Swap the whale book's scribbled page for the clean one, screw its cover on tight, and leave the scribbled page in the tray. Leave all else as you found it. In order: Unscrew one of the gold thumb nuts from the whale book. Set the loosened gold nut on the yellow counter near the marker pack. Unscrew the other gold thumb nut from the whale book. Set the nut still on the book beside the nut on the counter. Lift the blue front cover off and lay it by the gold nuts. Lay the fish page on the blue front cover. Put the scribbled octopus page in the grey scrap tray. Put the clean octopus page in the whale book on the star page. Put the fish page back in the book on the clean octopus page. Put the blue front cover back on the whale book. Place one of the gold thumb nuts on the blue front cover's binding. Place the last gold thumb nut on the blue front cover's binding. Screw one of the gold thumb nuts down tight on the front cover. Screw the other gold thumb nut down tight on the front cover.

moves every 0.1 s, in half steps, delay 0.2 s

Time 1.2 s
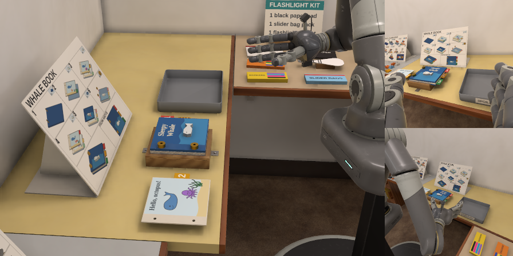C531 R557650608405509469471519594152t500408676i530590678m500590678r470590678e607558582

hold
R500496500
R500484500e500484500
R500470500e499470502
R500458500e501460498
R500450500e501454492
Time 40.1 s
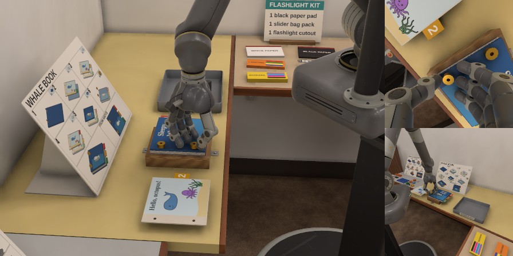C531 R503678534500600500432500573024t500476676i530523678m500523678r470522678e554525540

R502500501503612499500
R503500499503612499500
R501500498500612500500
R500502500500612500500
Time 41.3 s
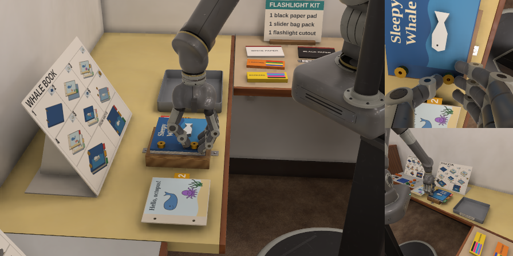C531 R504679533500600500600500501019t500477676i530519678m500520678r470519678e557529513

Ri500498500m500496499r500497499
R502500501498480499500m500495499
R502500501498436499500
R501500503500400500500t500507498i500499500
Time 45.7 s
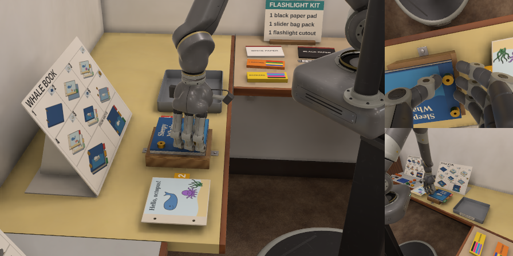C531 R503678533500600500460500408023t500475676i530521678m500522678r470521678e552528560

R500500500500610500500i500501500
R499500502500610500500
R499500502500610500500i500501500
R502498501500610500500
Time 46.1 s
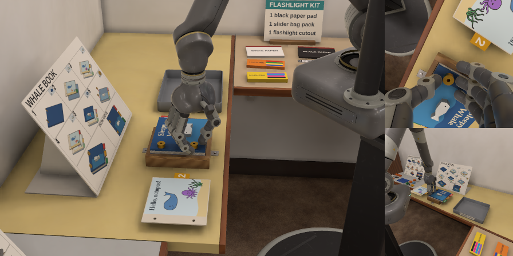C531 R503678533500600500404500471024t500475676i530522678m500522678r470522678e553526551

R502498501500610500500
R502500501500610500500
R500500500500610500500
R502500501502610501500
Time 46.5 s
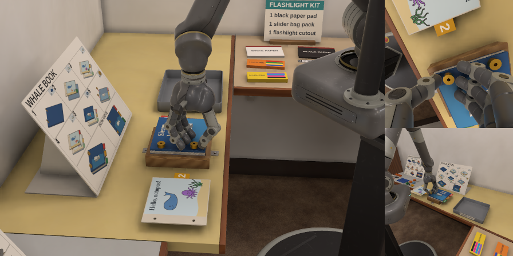C531 R503678533500600500422500563024t500475676i530522678m500522678r470522678e554525541

R502500501502610501500
R502500501500610500500
R502500501500610500500
R502500501500610500500
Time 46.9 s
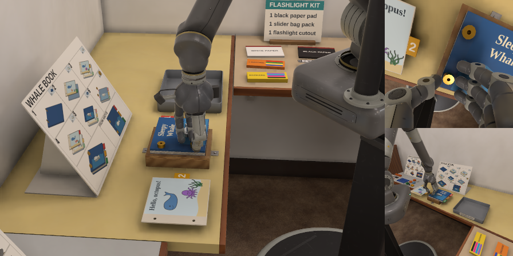C531 R503678533500600500487500599024t500475676i530522678m500522678r470522678e555525534

R501502498500610500500
R501504498500610500500
R500502500500610500500t500505500i500495500m500495500r500496500
R502500501501610498500
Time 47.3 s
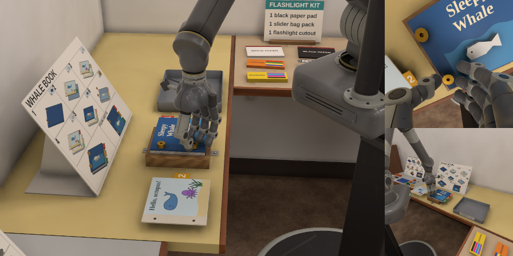C531 R503679533500600500567500575024t500475676i530522678m500522678r470522678e556526525

R501500498503582499500t500502499i500499500m500499500r500501500
R500500500502538501500t500504498i500500499m500500499r500500499
Rt500506497i500499499m500498498r500499499
Rt500508497i500497499m500496498r500497499
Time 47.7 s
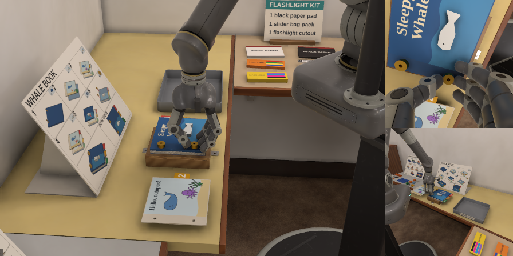C531 R503679533500600500599500514019t500478676i530519678m500520678r470520678e557529515

hold
Rm500495499r500498500
R502500501500474500500
R502500501500428500500r500499500
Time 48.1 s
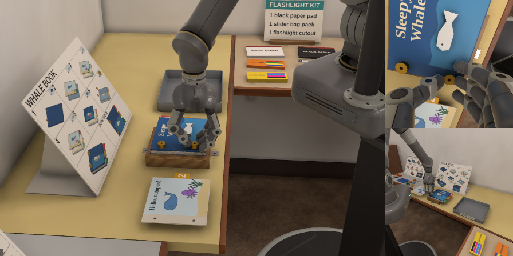C531 R503679533500600500599500513016t500480675i530517677m500520677r470518677e557529515

R502500501500398500500i500499500m500494499r500499500
R499500502500390500500
R499500502500390500500
R499502502500390500500m500494498r500499500
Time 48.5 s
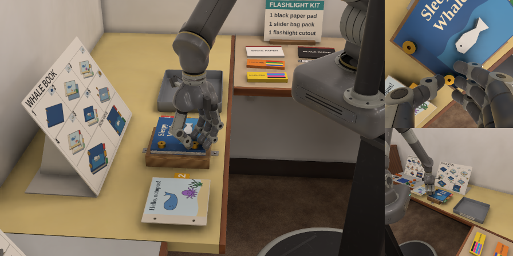C531 R503679533500600500575500566016t500481675i530516677m500520678r470517677e557527520

R499500502500388500500
R499500502499388497500
R497502501499390497500t500506499
R498502499500392500500
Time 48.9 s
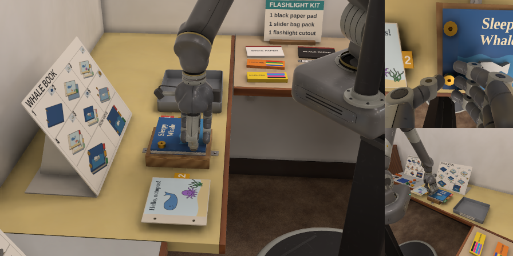C531 R503679533500600500488500599015t500481675i530516677m500519678r470516677e555525532

R498500499499390502500
R497502501500390500500m500494498
R497502501500390500500i500499500m500493498r500499500
R498502499498390499500t500505498
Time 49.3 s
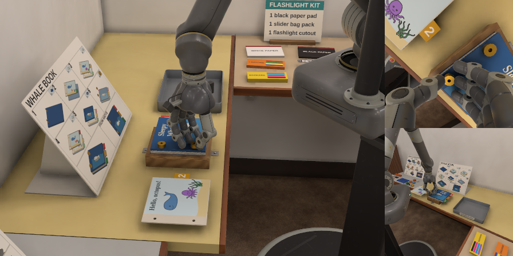C531 R503679533500600501417500556015t500481675i530516677m500520678r470516677e554525541

R498502499498390499500
R498502499500390500500t500504499m500494498r500501500
R499502497500390500500i500501500
R499502497500390500500
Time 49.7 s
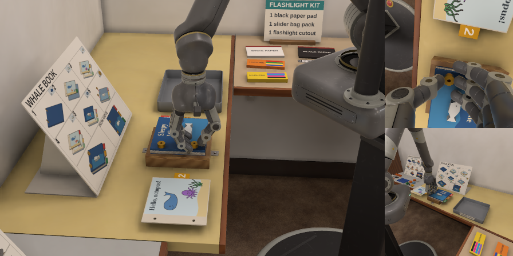C531 R503679533500600500401500484015t500480675i530515677m500519678r470515677e553525548

R499502497500390500500
R499502497498390499500
R499504497498390499500
R501504498500390500500m500496499
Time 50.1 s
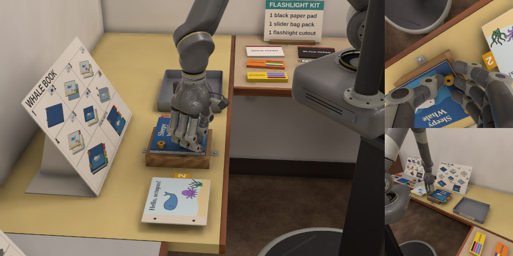C531 R503678533500600500458500409015t500480676i530516677m500518678r470516677e552527559

R502502496500390500500
R501504498500388500500
R501504498498390499500t500503499m500498499
R503502499499394497500t500499500m500499500
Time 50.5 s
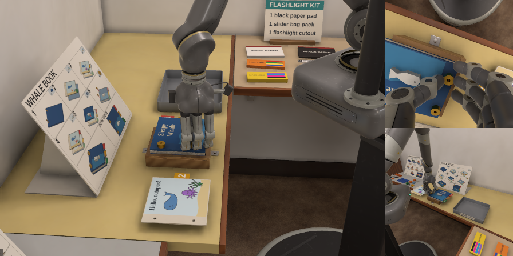C531 R503678533500600500531501405016t500480676i530516677m500519678r470516677e551529565

R503504499501416498500t500498500i500502500m500501500r500502500
R501504498500458500500t500497500i500503500m500503500r500503500
Rt500497500i500503500r500503500
hold
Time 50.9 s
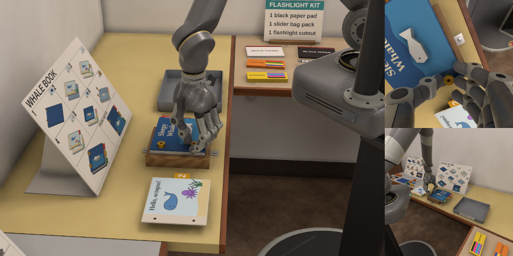C531 R503679533500600500585500448018t500478676i530517677m500520678r470517677e551532573

R503500499m500500499
Rt500499500i500502500m500499500r500501500
Rm500500501r500502501
R502500501m500500501
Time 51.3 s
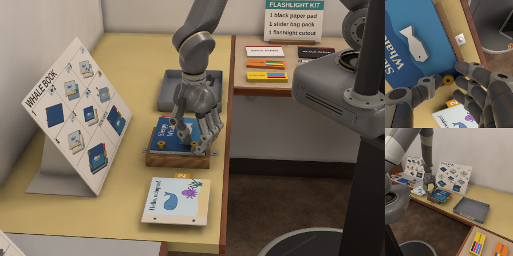C531 R503679533500600500586500449022t500476676i530519677m500522677r470519677e550532573

hold
hold
R500496500500544500500t500498500i500502501m500502500r500502500
R498494499500590500500
R498496499500604500500
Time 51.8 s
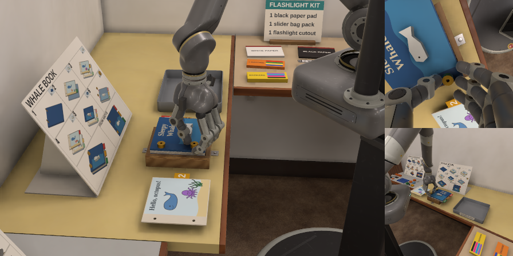C531 R504679533500600500583500444023t500475676i530521677m500522678r470521678e551532572

R498498499500604500500i500501500r500501500
R500500500500604500500i500501500r500501500
R500500500500602500500i500501500
R500500500500602500500
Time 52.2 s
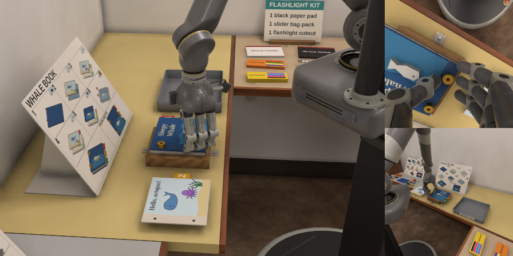C531 R503678533500600500518500402026t500474676i530523678m500524678r470523678e552528564

R499500502500604500500
R500498500500604500500i500501500r500501500
R500498500500604500500
R500500500500604500500
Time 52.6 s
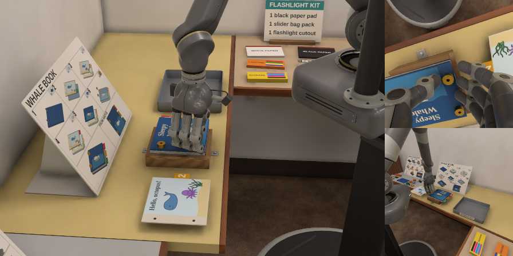C531 R503678533500600500450500414027t500474676i530523678m500524678r470523678e552527558

R499500502500602500500
R502500501500602500500
R502500501500604500500
R502500501501602503500
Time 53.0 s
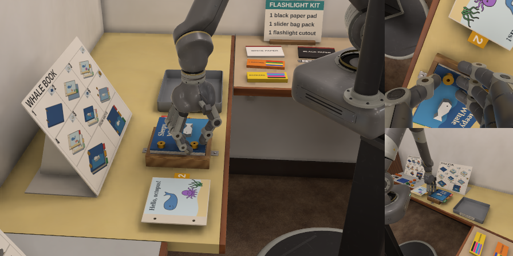C531 R503678533500600500403500477027t500474676i530524678m500524678r470524678e553525550

R503500499504602506500
R503500499506602507500
R501500498507604505500
R499500497508604506500
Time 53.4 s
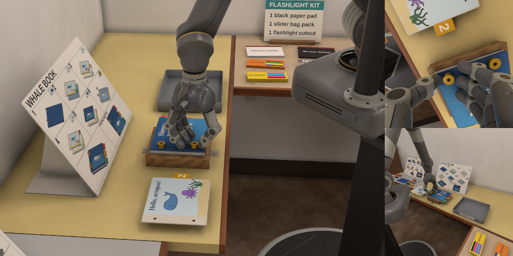C531 R503678533498600501416498554027t500474676i530524678m500524678r470524678e555524541

R499500497509602504500
R502502496508602501500
R499504497509604500500
R496502498510604498500
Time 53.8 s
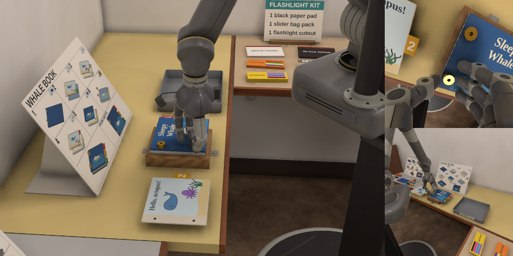C531 R503678533499600509491491599027t500474676i530524678m500524678r470524678e556526523

R496502498508596497500
R497506501505558498500
R499508502t500505500i500496500m500495500r500496500
R502506501500500500500m500494500
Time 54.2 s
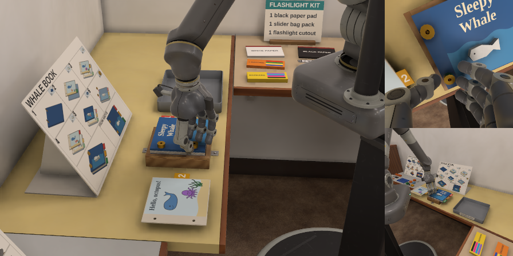C531 R503679532508599512556485581027t500474676i530524678m500524678r470524678e555530514

Rt500505500i500495500m500494500r500496500
R500500500t500505499i500495500m500499499r500496500
Rt500502499i500501500m500498499r500501500
Rt500504499i500500499m500496499r500499500
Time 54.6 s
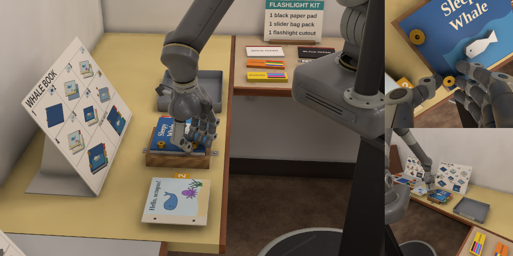C531 R503680533510599512562484576020t500477676i530520678m500520679r470521678e554532513

Rt500507497i500499499m500493498r500498499
Rt500508497i500497499r500497499
R500500500500492500500m500493498
R503500499500456500500t500506498
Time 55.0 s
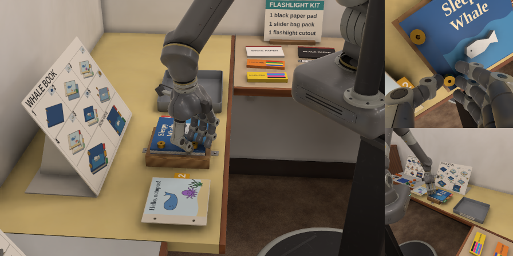C531 R503680533510599512562484577018t500479676i530519677m500520679r470519678e554532513

R504500500500418500500t500502499i500501500m500494498r500501500
R504498500500402500500t500502500
R504498500500398500500
R502500501500398500500t500504499i500499500
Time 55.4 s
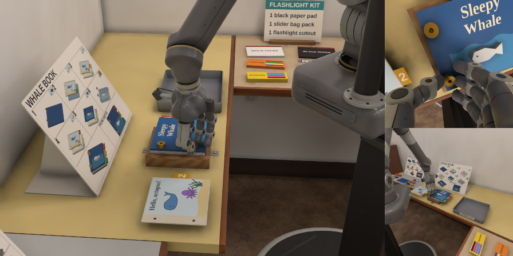C531 R503680533504599515524484596017t500480675i530517677m500520679r470518677e556529517

R503500499500406500500t500506498m500493498r500499500
R503500499500444500500
Rt500507498i500499500m500492498r500498500
R500500500t500505498r500499500
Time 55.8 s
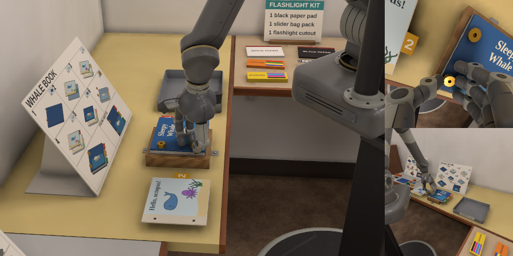C531 R504680533493599514454484588017t500480675i530517677m500521679r470518677e557525523

R500500500500500500500t500502499i500501500m500493497r500501500
Rt500501500i500502501m500493498
Rt500501500
R500496500
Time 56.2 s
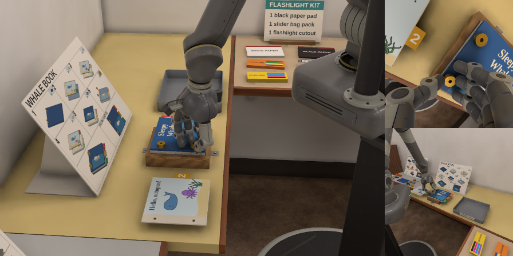C531 R504680532492599514452484586017t500481675i530517677m500521679r470517677e557525523

R500492500t500502499
R500484500t500504499i500499500
R502476501t500503498
R502466501t500503499i500500499m500495498
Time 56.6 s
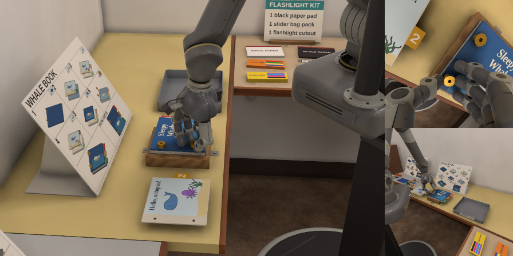C531 R504679533492599514452484586017t500479676i530518678m500520679r470518677e558525524

R500462500i500501500
R500474500
hold
hold
